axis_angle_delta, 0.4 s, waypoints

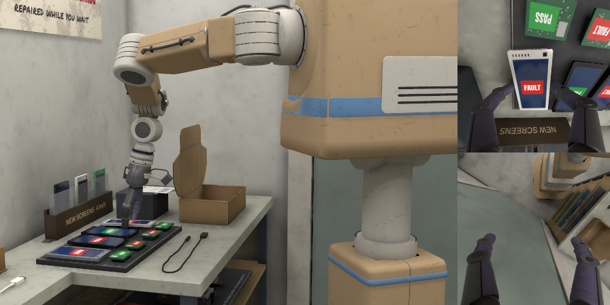R 334 -236 475, 0 0 -100, 0 100 0, 126, tips 0 -74 146, 0 74 147. L 407 487 29, 1 21 -98, -93 37 7, 60, tips 0 36 146, 0 -41 147. Base. Camera -994 628 398, 95 -27 -14, -28 -96 0

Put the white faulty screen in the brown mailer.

right position: 0.0 0.0 0.0; rotation: 0.51 -0.86 0.01 0.1
left position: -0.1 0.1 -0.1; rotation: 0.15 0.99 0.02 0.3; gripper: 4.1; thumb: 0.0 -1.2 -0.3; index: 0.0 1.7 -0.3
base: 0.0 0.0 0.0
